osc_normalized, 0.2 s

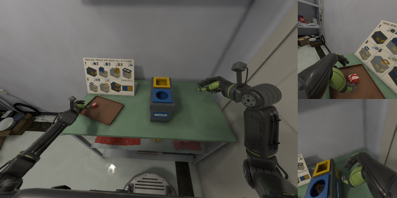R 499 -228 316, 41 65 -65, 85 -53 1, 23, tips 15 28 125, 24 66 125, 6 66 125, -10 40 66, -21 39 59. L 554 479 73, 72 -30 -62, -38 -93 1, 68, tips 15 -5 124, 24 -89 126, 6 -88 125, -10 -40 66, -21 -39 59. Base. Head 3 47. Camera 101 5 643, 68 3 -73, 5 -100 0

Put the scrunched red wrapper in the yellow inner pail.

[0.000, 0.000, 0.000, 0.000, 0.000, 0.000, 0.53, 0.000, 0.000, 0.000, 0.000, 0.000, 0.000, 0.000, 0.000, 0.000, 0.000, 0.000, 0.000, 0.000, 0.000, 0.000, 0.083, -0.037, -0.130, 0.022, 0.054, -0.037, -0.22, 0.000, -0.015, 0.000, 0.000, 0.013, 0.000, 0.000, 0.016, 0.000, 0.000, 0.000, 0.000, 0.000, 0.000, 0.000, 0.000, 0.000, 0.000, 0.000, 0.000]
